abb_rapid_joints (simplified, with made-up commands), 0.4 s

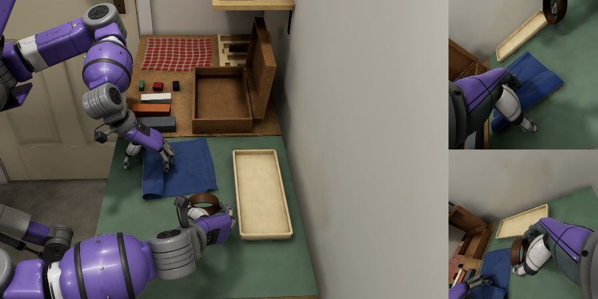R joints 122 53 -86 69 -41 57 -152, 638 -180 937, -26 89 -38, 92 11 -36, 65, tips 15 9 124, 21 88 125, 5 90 125, -12 84 122. L joints 143 24 -102 115 73 -84 95, 488 13 874, -14 5 -99, -99 -7 13, 85, tips 15 3 124, 21 -97 125, 4 -97 125, -13 -97 122. Torso joints 281. Base. Camera 649 -789 1634, 4 75 -66, 100 -4 2
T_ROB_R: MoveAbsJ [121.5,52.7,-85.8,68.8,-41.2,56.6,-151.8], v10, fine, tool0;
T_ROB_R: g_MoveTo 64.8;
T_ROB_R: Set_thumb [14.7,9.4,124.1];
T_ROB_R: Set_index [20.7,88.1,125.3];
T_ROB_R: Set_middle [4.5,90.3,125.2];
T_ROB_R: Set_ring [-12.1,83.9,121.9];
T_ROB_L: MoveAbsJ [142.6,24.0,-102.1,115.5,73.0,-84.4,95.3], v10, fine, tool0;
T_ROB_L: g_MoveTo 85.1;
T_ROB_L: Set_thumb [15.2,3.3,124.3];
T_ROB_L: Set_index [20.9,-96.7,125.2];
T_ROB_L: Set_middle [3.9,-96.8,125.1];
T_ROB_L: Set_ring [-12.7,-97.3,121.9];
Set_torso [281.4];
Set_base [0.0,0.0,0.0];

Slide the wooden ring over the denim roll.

T_ROB_R: MoveAbsJ [121.4,52.6,-85.9,68.6,-41.2,56.6,-151.9], v10, fine, tool0;
T_ROB_R: g_MoveTo 50.3;
T_ROB_R: Set_thumb [15.8,24.3,123.1];
T_ROB_R: Set_index [20.9,77.9,125.1];
T_ROB_R: Set_middle [4.6,86.3,125.5];
T_ROB_R: Set_ring [-12.1,83.7,121.9];
T_ROB_L: MoveAbsJ [145.1,24.4,-100.8,113.7,76.3,-84.9,92.4], v60, fine, tool0;
T_ROB_L: g_MoveTo 84.7;
T_ROB_L: Set_thumb [15.3,3.9,124.1];
T_ROB_L: Set_index [20.8,-96.5,125.2];
T_ROB_L: Set_middle [4.3,-95.9,125.1];
T_ROB_L: Set_ring [-12.7,-97.4,121.5];
Set_torso [282.4];
